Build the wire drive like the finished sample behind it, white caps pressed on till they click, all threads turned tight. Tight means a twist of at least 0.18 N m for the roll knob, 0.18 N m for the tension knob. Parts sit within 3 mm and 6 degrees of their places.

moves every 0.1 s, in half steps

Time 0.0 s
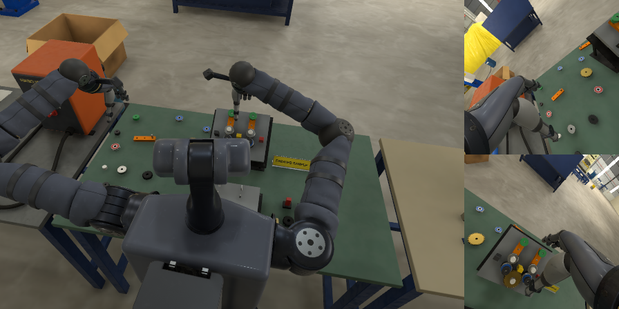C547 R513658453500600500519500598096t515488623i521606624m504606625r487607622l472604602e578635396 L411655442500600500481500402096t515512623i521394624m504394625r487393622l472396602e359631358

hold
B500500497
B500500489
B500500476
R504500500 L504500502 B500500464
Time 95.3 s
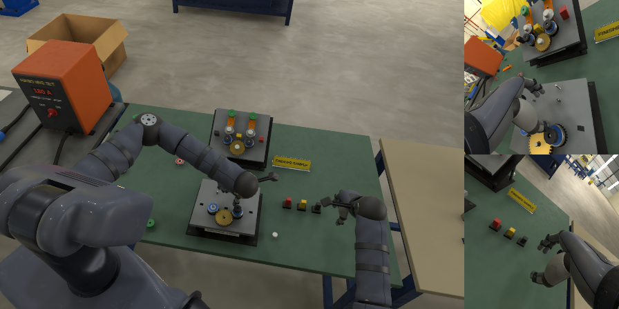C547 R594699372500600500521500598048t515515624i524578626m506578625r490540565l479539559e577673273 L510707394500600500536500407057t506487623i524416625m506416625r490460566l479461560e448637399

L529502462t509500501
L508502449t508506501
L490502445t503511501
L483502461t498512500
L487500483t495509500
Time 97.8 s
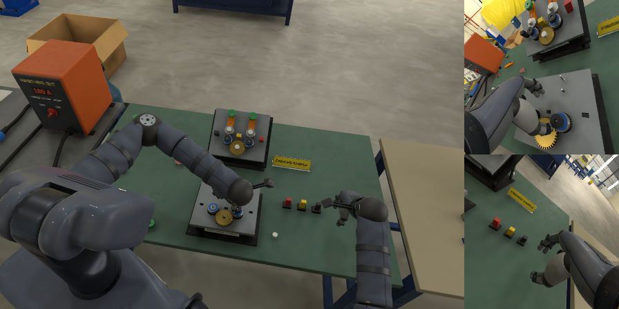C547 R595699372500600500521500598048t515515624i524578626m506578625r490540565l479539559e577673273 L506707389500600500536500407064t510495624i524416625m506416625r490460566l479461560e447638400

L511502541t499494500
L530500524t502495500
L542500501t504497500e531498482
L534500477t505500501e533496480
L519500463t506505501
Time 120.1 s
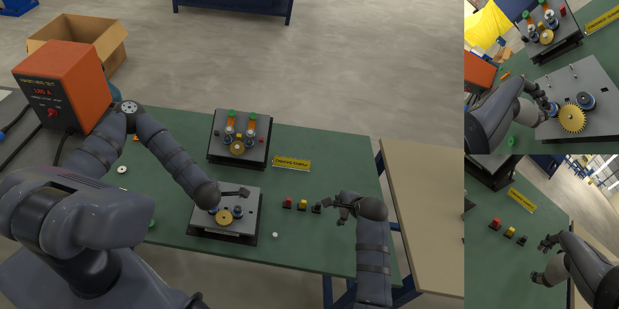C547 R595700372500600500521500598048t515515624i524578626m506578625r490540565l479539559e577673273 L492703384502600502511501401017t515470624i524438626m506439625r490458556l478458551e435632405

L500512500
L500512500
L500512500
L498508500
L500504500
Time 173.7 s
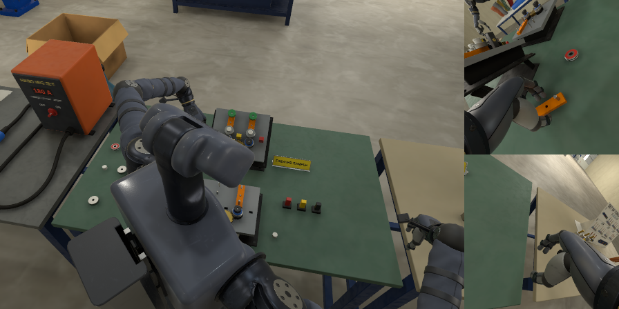C547 R645700352500600500552500586048t515515624i524578626m506578625r490540565l479539559e596673265 L466727487499600500440499580037t515479624i524427625m506427625r490460566l479461560e420645448

L498518498
L500508500
hold
hold
hold
Lt500495500i500505500m500504500
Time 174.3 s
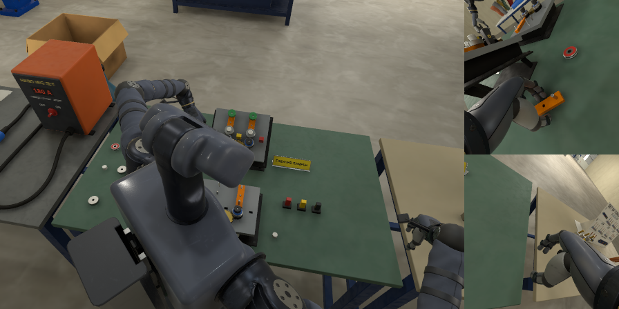C547 R645700352500600500552500586048t515515624i524578626m506578625r490540565l479539559e596673265 L466729487499600500440499580037t515479624i524427625m506427625r490460566l479461560e421646448

hold
Lt500495500i500505500m500505500
Lt500496500i500505500m500505500
Lt500496500i500505500m500504500
Lt500496500i500505500m500505500
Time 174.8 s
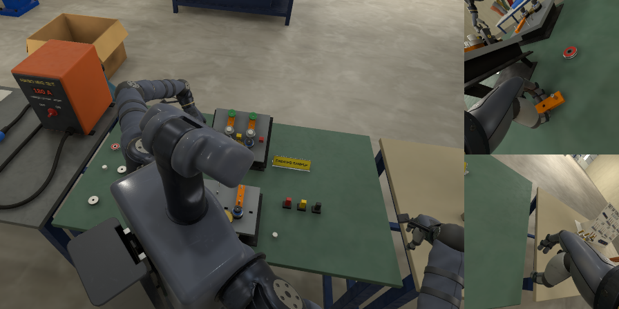C547 R645700352500600500552500586048t515515624i524578626m506578625r490540565l479539559e596673265 L466729487499600500440499580022t515472625i524435626m506435625r490460566l479461560e421646448

Lt500499500m500505500
Li500502500m500501500
Lt500490497i499505498m500502498r500500498l500500498
Lt501482494i499508497m500505497r500500497l501500497
L500502500t502478492i498510496m499509496r500500497
Lt503480494r500500497l501499497
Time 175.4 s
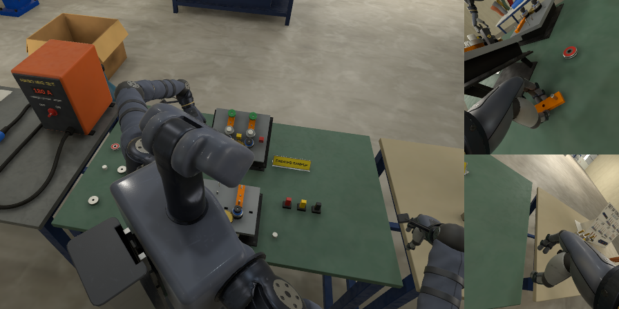C547 R645700352500600500552500586048t515515624i524578626m506578625r490540565l479539559e596673265 L466729487499600500440499580019t515470624i524437625m506436625r490460563l479461557e421646448

L500490498i498511497r500500497
L500474498r500500497l500500498
L499456490r500500497l500500498
L498446476
L495440460r500499497l500499498
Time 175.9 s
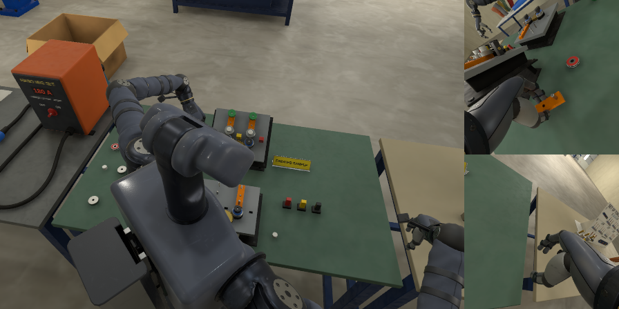C547 R645700352500600500552500586048t515515624i524578626m506578625r490540565l479539559e596673265 L465720484499600501440499580019t515470624i523436626m506436625r490460559l479460554e415644446

L492438448
L494440448
L495446452t502480493r499499499l500499498
L496462466
hold
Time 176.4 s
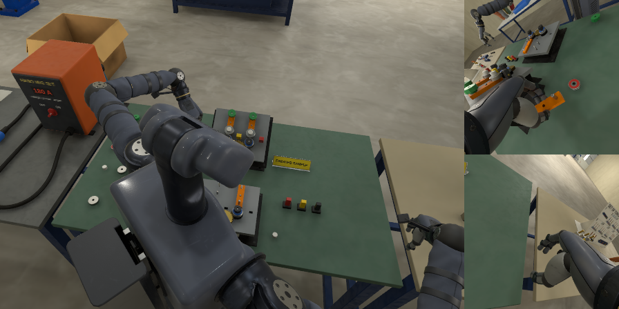C547 R645700352500600500552500586048t515515624i524578626m506578625r490540565l479539559e596673265 L464707473499600501440499580019t515470624i524436626m506436625r490459557l478459551e402641438

L500496498r500499499
hold
hold
B500500504
L500500498 B500500513
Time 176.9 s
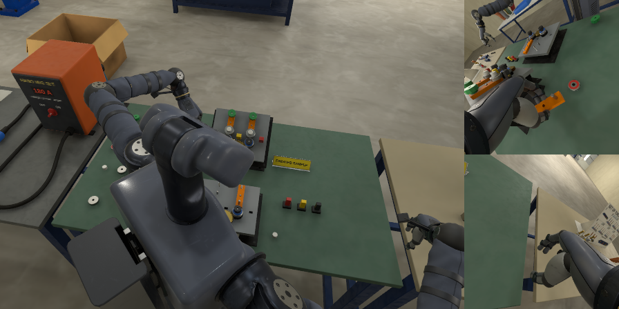C547 R645700353500600500551500586048t515515624i524578626m506578625r490540565l479539559e596673265 L463707472499600500439499580019t515470624i524436626m506436625r490458556l478458551e402641438

B500500528
R498500504 B500500543
L496500502 B500500555
R496498504 L494500500 B500500564
B501500571
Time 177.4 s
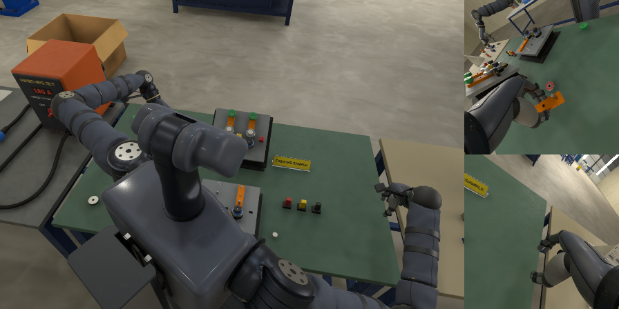C547 R637700381500600500537500593048t515515624i524578626m506578625r490540565l479539559e603674286 L438707468499600500427499569019t515470624i524436626m506436625r490458556l478458551e383641424

B501500574
B501500574
B501500571
Lt501481494r500499499 B501500565
B501500556
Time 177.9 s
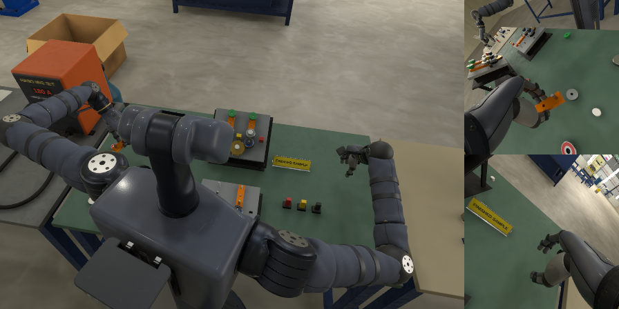C547 R614700422500600500511500599048t515515624i524578626m506578625r490540565l479539559e607673321 L399707453499600500412499547019t515470624i524436626m506436625r490458556l478458551e358641396

B501500544
R504500498 B501500531
L504498502 B501500516
R504500496
L504498502
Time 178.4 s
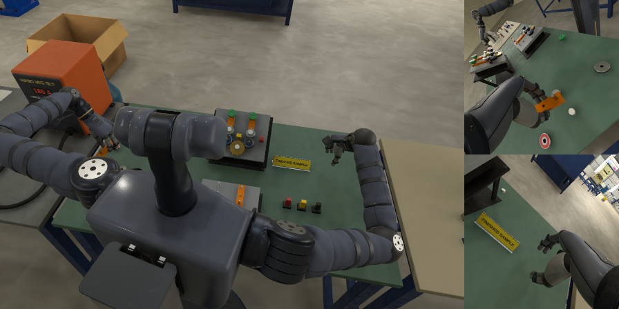C547 R604699435500600500501500600048t515515624i524578626m506578625r490540565l479539559e606673334 L386707446499600500408499538019t515470624i523437626m506436625r490457556l478458551e351641385

hold
R500500500
hold
hold
hold
L504498500
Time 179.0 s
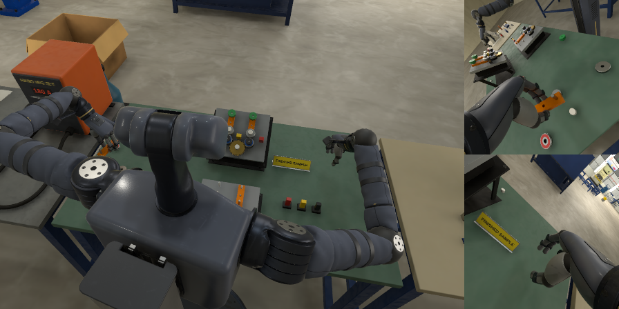C547 R604700435500600500501500600048t515515624i524578626m506578625r490540565l479539559e606673334 L387707446499600500408499538019t515470624i523437626m506436625r490457556l478458551e351641385

L522498494
L543498491
L563498487500498500500
L581496484500494500500
L595496479500494500500
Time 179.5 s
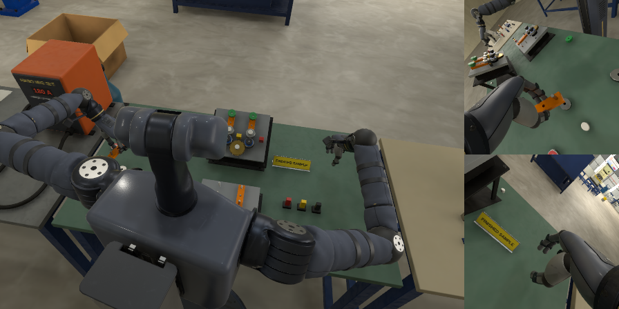C547 R604700435500600500501500600048t515515624i524578626m506578625r490540565l479539559e606673334 L400706444499600500407499537019t515470624i523437626m506436625r490457556l478458551e351641385

L603496477500494498500
L606496474500494498500
L606496474500492498500
L604496470500492500500
L604496466500492500500
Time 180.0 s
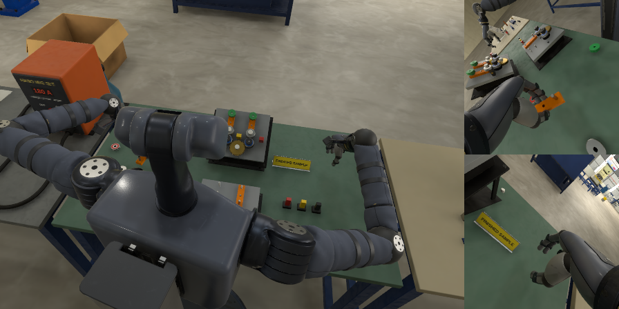C547 R604700435500600500501500600048t515515624i524578626m506578625r490540565l479539559e606673334 L428706437499600500405499531019t515470624i523437626m506436625r490457556l478458551e354641392

L604496464500494498500
L604496462500494498500e525500544
L601496459500494498500e530496550
L599496455502492498500
L599496451502492498500
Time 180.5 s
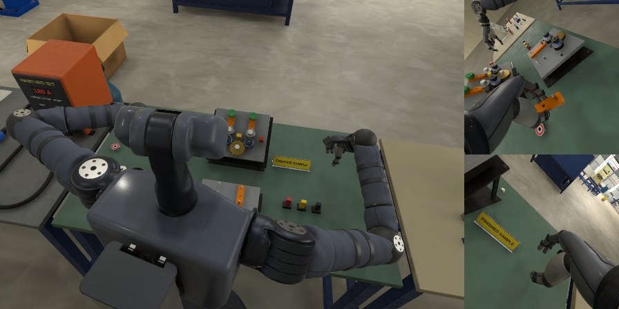C547 R604700434500600500501500600048t515515624i524578626m506578625r490540565l479539559e606673334 L455705426499600500403499525019t514470624i523437626m506436625r490457556l478458551e362642404

L599494449500494498500
L596494447500494500500e563498566
L594496447500492500500e569494565
L592496445500492498500e579496563
L588498444500494498500
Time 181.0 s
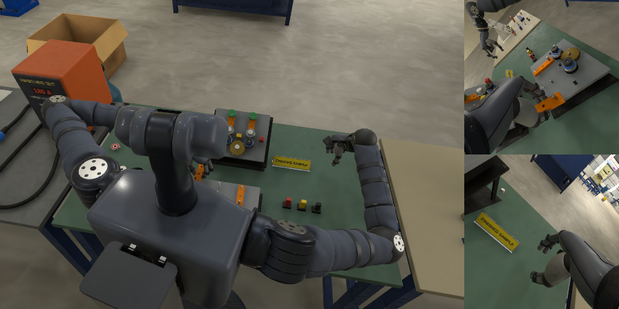C547 R604699435500600500501500600048t515515624i524578626m506578625r490540565l479539559e606673334 L478704414499600500402499519019t514470624i523437626m506436625r490457556l478458551e380641421

L577500448500494498500
L563502457
L544508471
L527514482500498500500
L511512491
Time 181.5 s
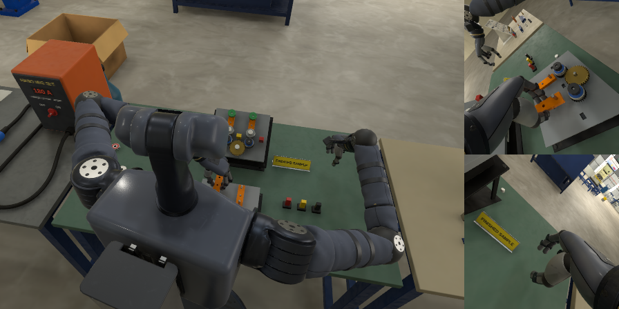C547 R604700434500600500501500600048t515515624i524578626m506578625r490540565l479539559e606673334 L496706402500600500401500516019t514470624i523437626m506436625r490457556l478458551e397645430

hold
hold
Lt503481494i498512496m500509497
L498500500
L496500500498498498500
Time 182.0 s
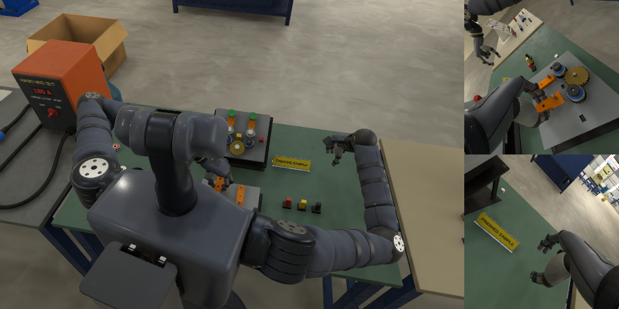C547 R604700434500600500501500600048t515515624i524578626m506578625r490540565l479539559e606673334 L496706402500600500401500516019t515470624i523437625m506436625r490457556l478458551e397645431

L494500498496498498500
L496502498
L498506498
L500508500
L500508500
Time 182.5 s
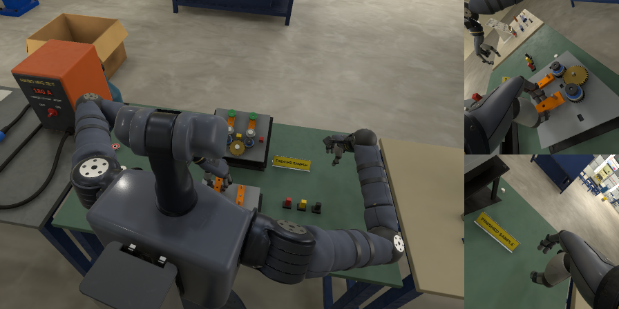C547 R604700434500600500501500600048t515515624i524578626m506578625r490540565l479539559e606673334 L495707402501600498401501515019t515470624i523437625m506436625r490457556l478458551e396646430

L500512500
L500516500
L500516500500498500500
L498516500
L498516498
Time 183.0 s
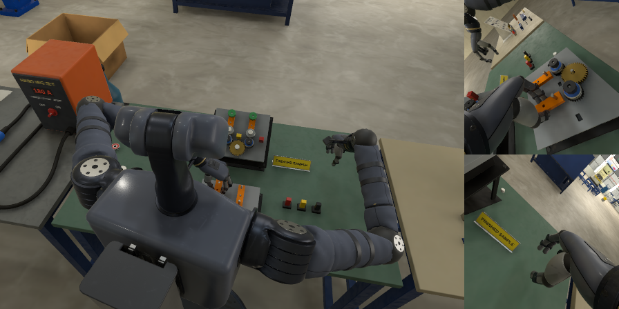C547 R604700434500600500501500600048t515515624i524578626m506578625r490540565l479539559e606673334 L496711402501600498401501514019t515470624i523437625m506436625r490457556l478458551e396649430

L500516500
L500512500
L500508500e502498502
hold
hold
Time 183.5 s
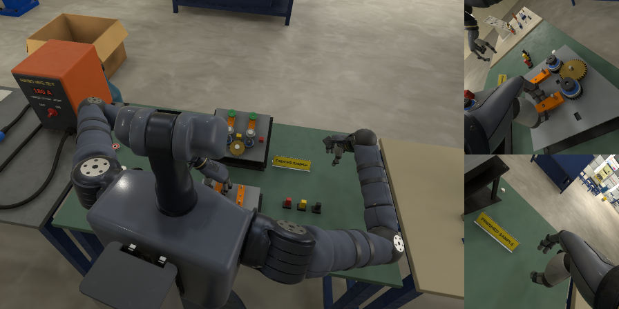C547 R604700434500600500501500600048t515515624i524578626m506578625r490540565l479539559e606673334 L496714402501600498401501514019t515470624i523437625m506436625r490457556l478458551e397650430

hold
Lt501490497i500506498m500504498
Lt499500500i500501500m500501500
Lt500501500i500498500m500499500
Lt500502500i499497500m500497500
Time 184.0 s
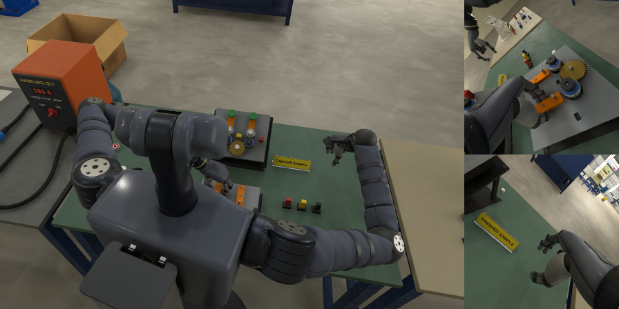C547 R604700434500600500501500600048t515515624i524578626m506578625r490540565l479539559e606673334 L496714402501600498401501514022t515472624i523435626m506435625r490457556l478458551e397650430

Lt500503500i500496500m500496500
Lt500508500i500492500m500492500r500501502l500501501
Lt500512500i500490500m500491500r500502506l501503503
Lt500512500i500493500r500501504l501502505
Lt501509500r500501503
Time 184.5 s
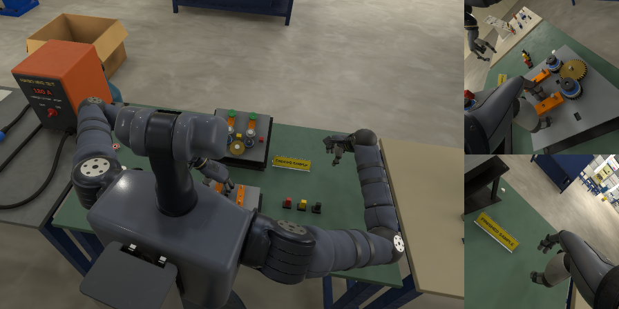C547 R604700434500600500501500600048t515515624i524578626m506578625r490540565l479539559e606673334 L496714402501600498401501514043t515483624i523425626m506425625r490459560l479461554e397650430

Lt500502500r500501505l500500502
L498488500t500498500l500500502
L498468500t500497500r500500504
L498444502500496500500t500497500i501500500l500500502
L496426506500490500500
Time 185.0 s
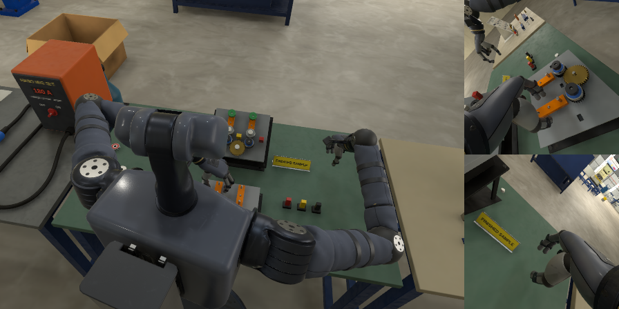C547 R604700434500600500501500600048t515515624i524578626m506578625r490540565l479539559e606673334 L495706402501600498401501512044t515483624i524424626m506424625r490460566l478461558e396646430

L486428527500480500500l500500502
L468448558500472500500
L454476584500466500500
L447498594500464500500e437494462
L445512594500464500500e443496464
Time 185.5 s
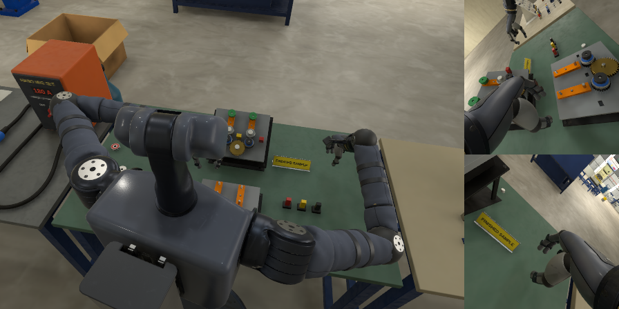C547 R604700434500600500501500600048t515515624i524578626m506578625r490540565l479539559e606673334 L486697418501600499401501487044t515483624i524424626m506424625r490460566l478461559e383640423

L444518592500464502500
L444520592500464502500
L442520592500464500500
L440518591502464500500
L438518591502464502500
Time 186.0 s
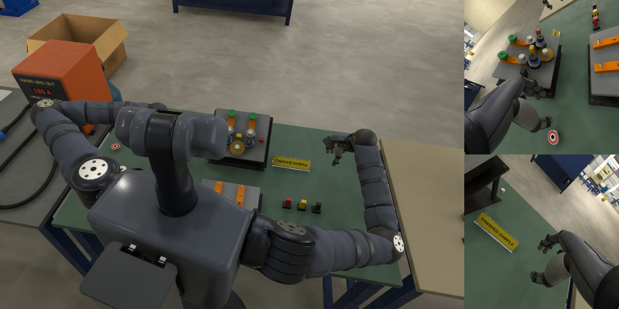C547 R604700434500600500501500600048t515515624i524578626m506578625r490540565l479539559e606674334 L470702445501600499412501452044t515483624i524424626m506424625r490460566l478461559e372642415

L436518587500464502500
L434518587500464500500
L434518585502464500500e487498487
L430518581502462502500e491496491
L427518579502462502500
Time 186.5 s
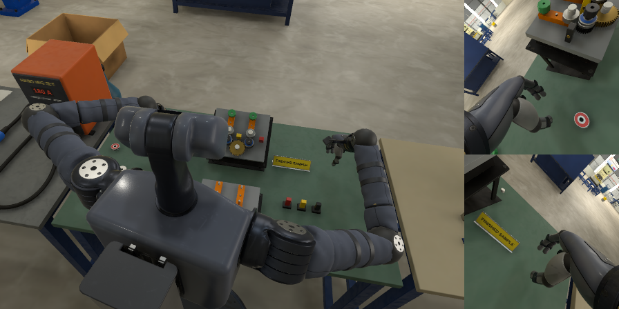C547 R604700434500600500501500600048t515515624i524578626m506578625r490540565l479539559e606673334 L451707468501600499434500425044t515483624i524424626m506424625r490460566l478461559e367642411

L426518580502464500500
L423518578500464500500
L421518574500464502500
L421518572502464502500
L419518570502464502500
